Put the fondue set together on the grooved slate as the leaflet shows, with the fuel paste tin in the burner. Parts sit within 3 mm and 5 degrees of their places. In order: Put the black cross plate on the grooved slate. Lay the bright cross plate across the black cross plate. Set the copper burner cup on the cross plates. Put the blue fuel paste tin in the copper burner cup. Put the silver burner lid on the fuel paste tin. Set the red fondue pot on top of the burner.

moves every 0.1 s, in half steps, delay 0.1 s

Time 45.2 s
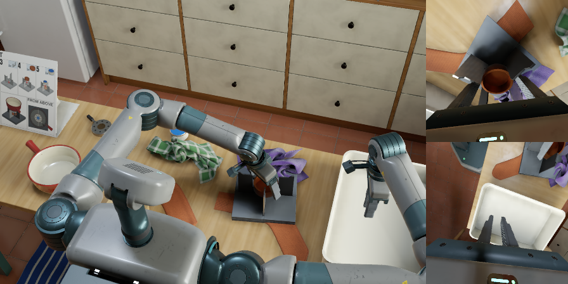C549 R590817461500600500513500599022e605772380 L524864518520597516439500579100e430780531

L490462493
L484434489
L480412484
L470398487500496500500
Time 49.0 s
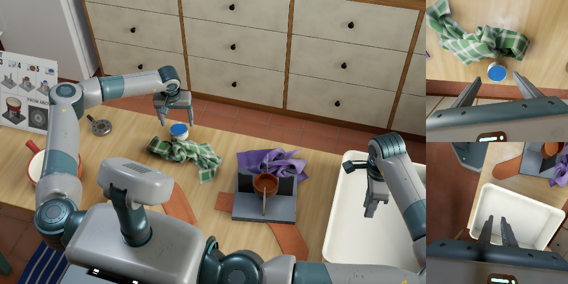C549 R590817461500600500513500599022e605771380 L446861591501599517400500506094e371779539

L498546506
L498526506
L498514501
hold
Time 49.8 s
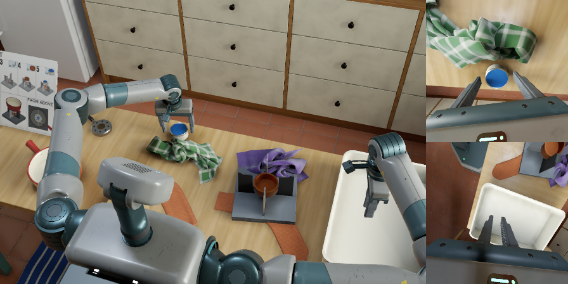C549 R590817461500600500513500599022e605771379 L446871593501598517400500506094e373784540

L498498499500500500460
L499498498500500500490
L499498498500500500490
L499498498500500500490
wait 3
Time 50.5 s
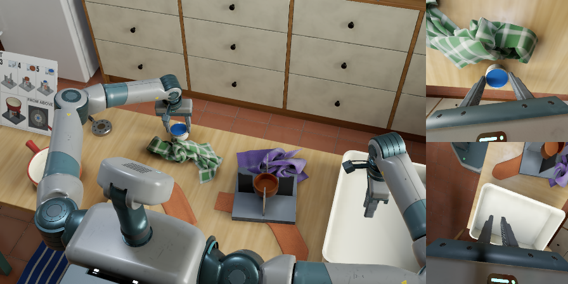C549 R590817461500600500512500599022e605771380 L446871593501598517400500506067e373784540

hold
L499472498500502500500
L501444496500506500500
L510406488501514498500
L520388475500520500500
L538382457500526500500e511436499
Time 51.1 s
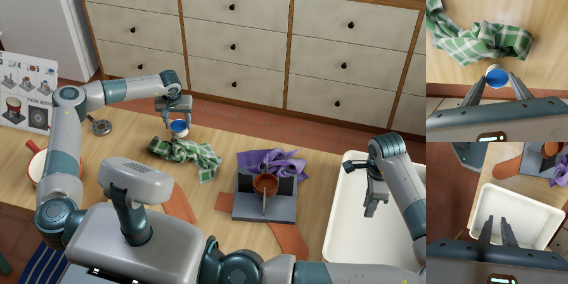C549 R590817461500600500512500599022e605771379 L447864592502598517400500510067e372781539

L557392442500528500500e523438498
L574412426500530500500e536446498
L585432414500532500500
L592450406498532499500
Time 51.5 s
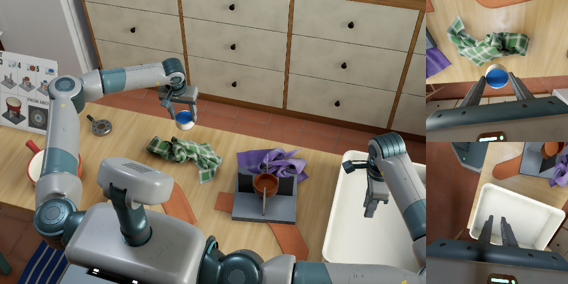C549 R590817461500600500513500599022e605771379 L455846584505598517403500525067e374770539

L595462403498530499500
L598472399498526499500
L598476399500526500500
L598476399500524500500
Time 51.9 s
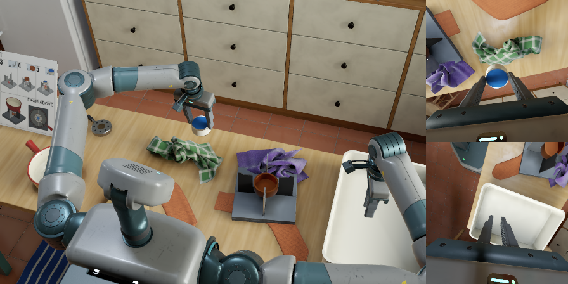C549 R590817461500600500513500599022e605772380 L472839568507598516409500542067e384765539

L598478399500524500500
L598476399500524500500
L598478399500526500500e592484485
L598478399501526498500e595486482
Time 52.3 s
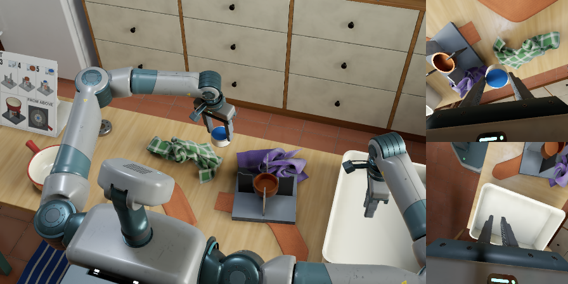C549 R590817461500600500512500599022e605772380 L489835551509598515416499554067e398763538

L599478398499526498500e594486477
L599480398499526498500
L598482399498528499500
L595494403500528500500
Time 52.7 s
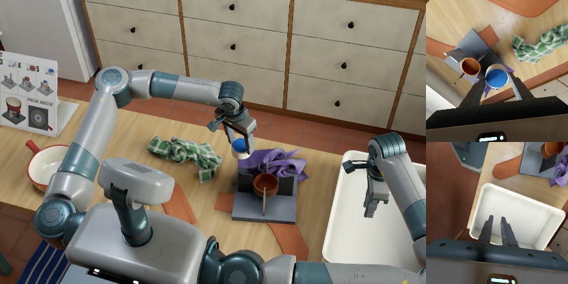C549 R590817461500600500513500599022e605771380 L506832535511598513425500566067e414760534

L586510411500526500500
L563528433501520498500
L536538461501514498500
L513532483
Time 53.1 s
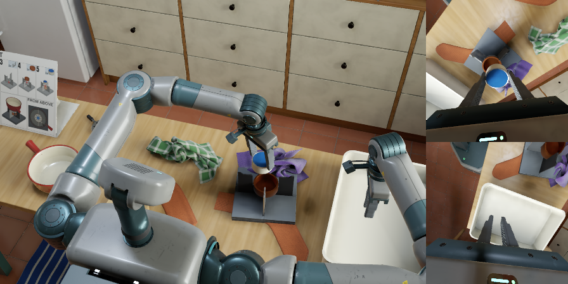C549 R591817461500600500513500599022e605771380 L521833520513599511436500577067e429761529

hold
L497506497
hold
hold
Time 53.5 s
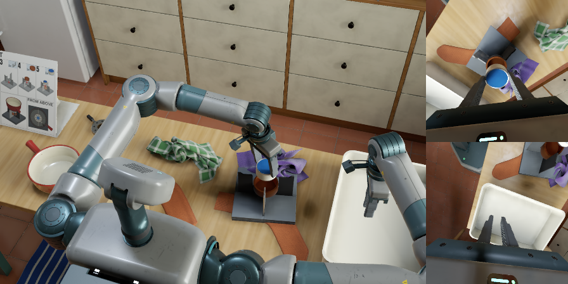C549 R590817461500600500512500599022e605771380 L523837518514598511439500579067e431764529

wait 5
L496496499
hold
hold
L496514499
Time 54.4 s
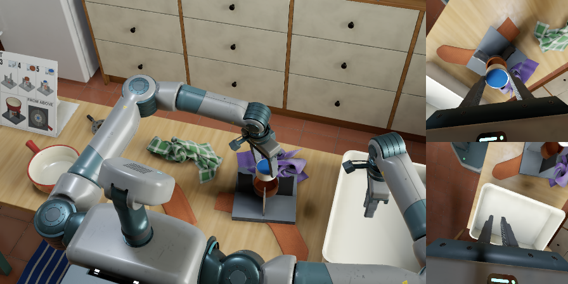C549 R590817461500600500512500599022e605771380 L523837518514598511439500579067e431764529

L496534499
L496552499
L496556499
L499548498
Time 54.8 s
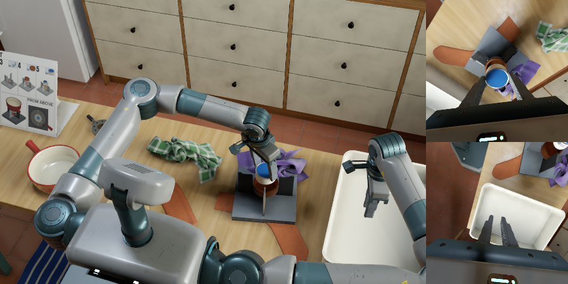C549 R590817461500600500512500599022e605771380 L523844518513599511439500579067e431767529

L498540499
L498536499
L498536499
L497536497
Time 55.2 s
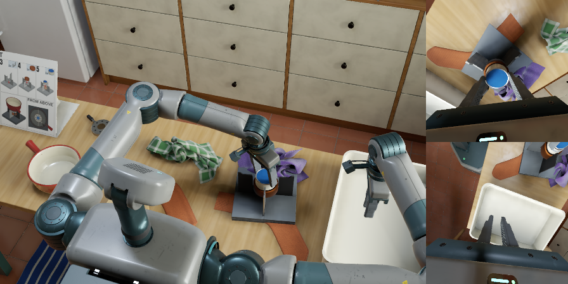C549 R590817461500600500512500599022e605771380 L523851518514599511439500579067e432772530

L497530497
L496518499
hold
hold
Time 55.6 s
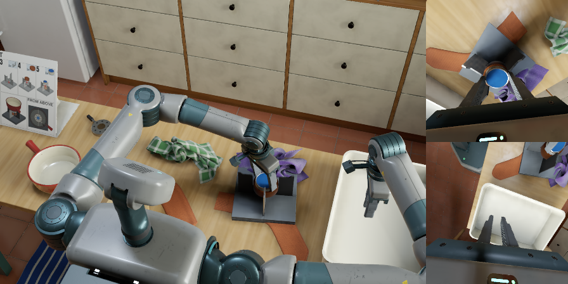C549 R590817461500600500512500599022e605771380 L523856518514598511439500579067e432775530

hold
L499498498500500500519
hold
hold
hold
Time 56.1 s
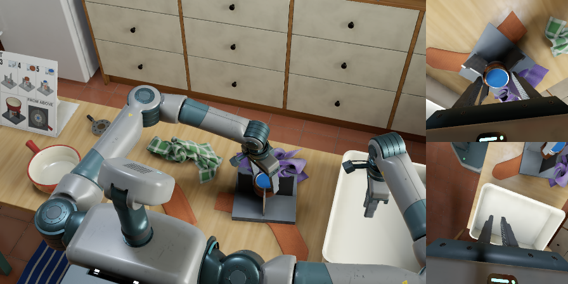C549 R590817461500600500512500599022e605771380 L523856518514599511439500579086e432775530

L496494499
L493472496
L487446494
L473418498500494500500
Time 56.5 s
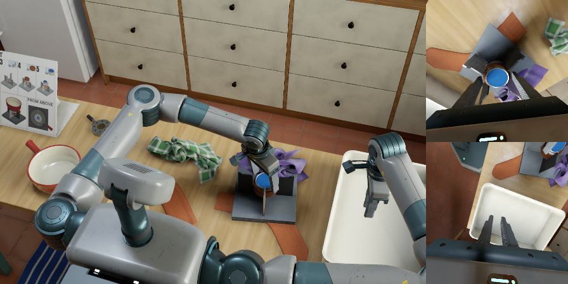C549 R590817461500600500513500599022e605771380 L523854518514599511439500579086e432775530

L455406506498486499500
L434420520498478501500
L414446537498472501500e429460521
L402472551497466503500e418474524
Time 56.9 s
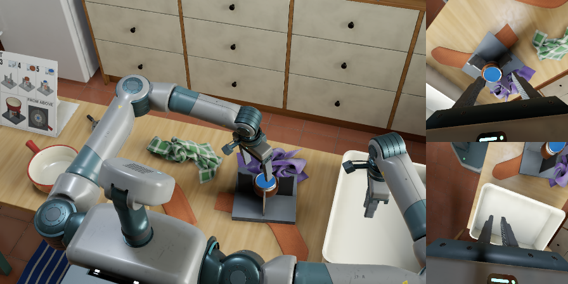C549 R590817461500600500512500599022e605771380 L515840519513599511432500573086e426766532

L394488557495460503503e409486526
L386498563495460503500e401494525
L380506567495462503505
L375508570495464503500
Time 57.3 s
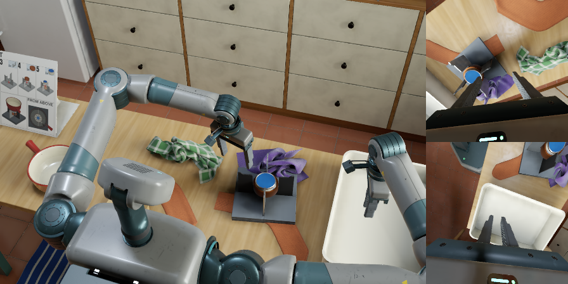C549 R590817461500600500513500599022e605771380 L498838529509599511418501557092e410762536

L375510570497464503500
L375510570497464503500
L375510570497464503503
L375508572497464503500
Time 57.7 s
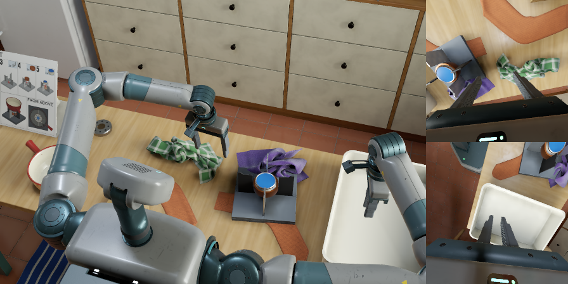C549 R590817461500600500512500599022e605771380 L477840542506599511408501538095e391763539

L375508572498464501500e397506495
L375508572498464501500
L375508572498464501504
L375510570495464503500
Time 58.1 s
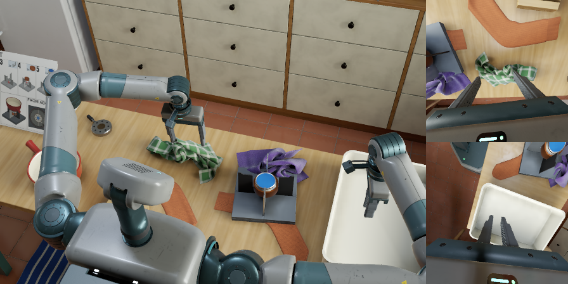C549 R590817461500600500512500599022e605771380 L456842554503599510402501518099e372765538

L375510570496464501500
L375510570496466501500
L375508572498466499503e421512479
L375508572498466499500e428506477
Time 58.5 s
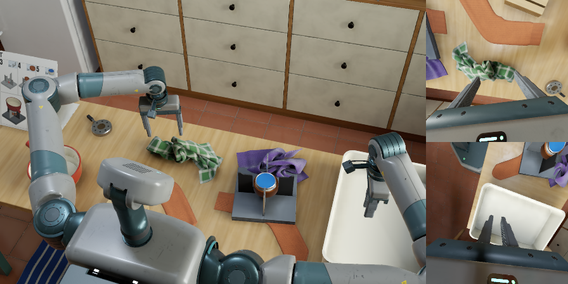C549 R590817461500600500512500599022e605771380 L436844566501600507400501497102e356767535

L375508572498464499500
L375510570498464499500
L377510570496464499500
L377510570496464499500
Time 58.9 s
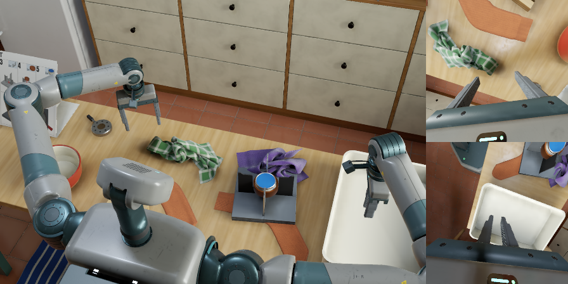C549 R590817461500600500512500599022e605771379 L415846578500600505403501477102e343769531

L377508570496464499503
L375508570498464501500
L378510569498464501500
L385512564498462499500e487508494
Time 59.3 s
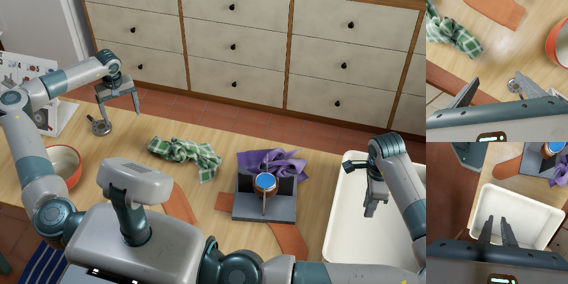C549 R590817461500600500512500599022e605771380 L394848590500600502410501457105e336772527

L395514561498458499500
L402522557498462499500
L410532553498468499500
L431542538500476500500
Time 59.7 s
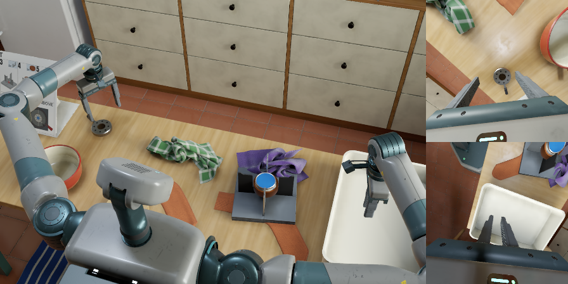C549 R590817461500600500512500599022e605771380 L377851601500600500422500437105e334774527

L453544524500482500500
L476534512
hold
hold
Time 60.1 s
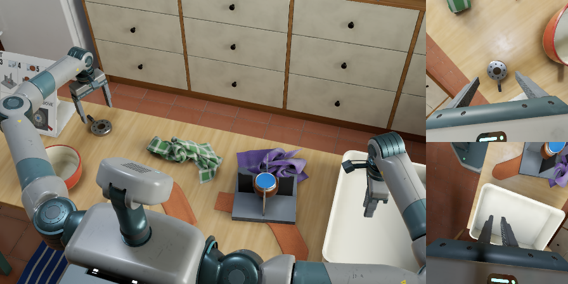C549 R590817461500600500512500599022e605771380 L369858605501600499429500430105e335778527

L501500498
hold
hold
hold
hold
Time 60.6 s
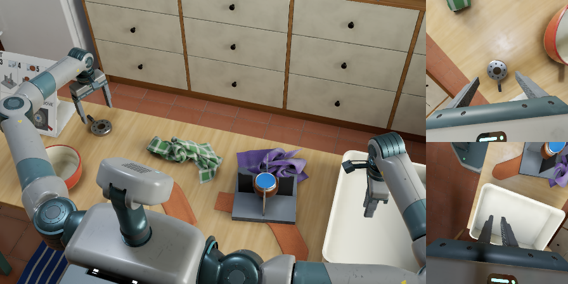C549 R590817461500600500512500599022e605771380 L369858605500600500429500430105e335779527

hold
L501498496
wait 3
L501516498
L501538496
